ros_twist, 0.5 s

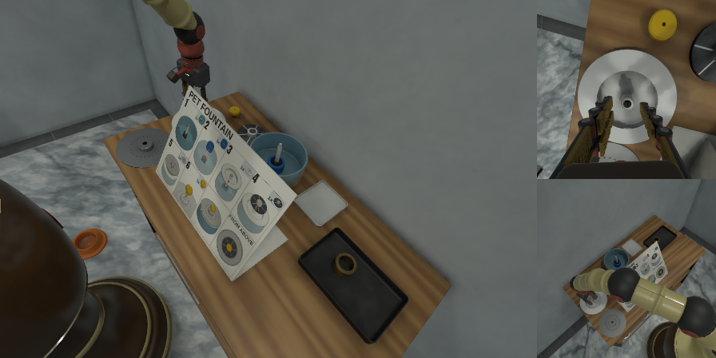R 727 47 70, 0 0 -100, 0 -100 0, 44. Base. Camera 190 -510 687, 56 25 -79, 54 -83 12

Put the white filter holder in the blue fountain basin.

twist: {linear: {x: 0.000, y: -0.002, z: -0.005}, angular: {x: 0.00, y: 0.00, z: 0.00}}
gripper: {position: 0.044}
cmd_vel: {linear: {x: 0.000, y: 0.000}, angular: {z: 0.000}}
